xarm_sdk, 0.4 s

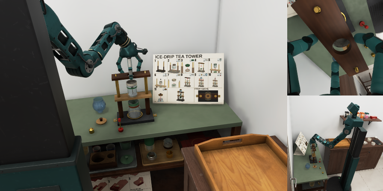R 487 -283 269, -1 0 -100, -51 86 1, 78, tips 0 -47 152, 43 25 153, -40 23 152. Base. Camera -653 -285 743, 88 -4 -47, -9 -99 -7
arm.set_servo_cartesian([486.5, -283.1, 269.0, 179.6, -0.7, -149.3])
arm.set_gripper_position(450)
arm.move_thumb(0.0, -46.6, 152.4)
arm.move_index(43.1, 24.9, 152.7)
arm.move_middle(-39.7, 22.9, 152.3)
base.move(0.0, 0.0, 0.0)

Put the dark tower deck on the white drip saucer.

arm.set_servo_cartesian([487.8, -282.6, 278.0, 179.7, -0.6, -149.3])
arm.set_gripper_position(366)
arm.move_thumb(0.0, -46.2, 152.6)
arm.move_index(37.0, 21.8, 152.7)
arm.move_middle(-40.7, 22.9, 152.3)
base.move(0.1, 0.0, 0.0)
